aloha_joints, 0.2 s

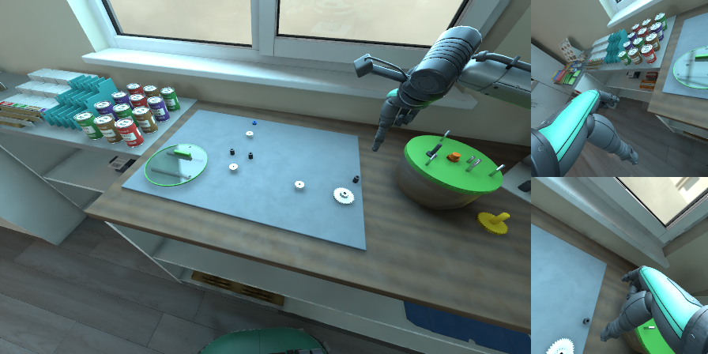R joints 104 70 -86 114 55 -86 75, 553 -327 168, 3 -4 -100, 85 -52 5, 71, tips 16 -12 123, 15 104 124, 6 43 74, -10 40 66, -21 39 60. L joints 13 53 37 135 48 -116 37, 388 428 213, 0 0 -100, -86 -51 0, 96, tips 15 12 123, 21 -106 124, 4 -106 125, -13 -107 122, -28 -104 102. Torso joints 184. Base. Head -4 37. Camera 172 -8 447, 66 -6 -74, -7 -100 1
[0.226, 0.919, 0.646, 2.354, 0.838, -2.017, 0.641, 1.00, 0.015, 0.012, 0.123, 0.021, -0.106, 0.124, 0.004, -0.106, 0.125, -0.013, -0.107, 0.122, -0.028, -0.104, 0.102, 1.814, 1.213, -1.495, 1.986, 0.958, -1.506, 1.312, 0.74, 0.016, -0.012, 0.123, 0.015, 0.104, 0.124, 0.006, 0.043, 0.074, -0.010, 0.040, 0.066, -0.021, 0.039, 0.060, 0.184, 0.000, 0.000, 0.000, -0.076, 0.640]

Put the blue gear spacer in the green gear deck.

[0.229, 0.922, 0.642, 2.355, 0.839, -2.019, 0.645, 1.00, 0.015, 0.012, 0.123, 0.021, -0.106, 0.124, 0.004, -0.106, 0.125, -0.013, -0.107, 0.122, -0.028, -0.104, 0.102, 1.813, 1.215, -1.495, 1.985, 0.958, -1.502, 1.310, 0.74, 0.016, -0.012, 0.123, 0.015, 0.105, 0.124, 0.006, 0.043, 0.075, -0.010, 0.040, 0.066, -0.021, 0.039, 0.060, 0.184, 0.024, 0.057, -0.024, -0.078, 0.640]
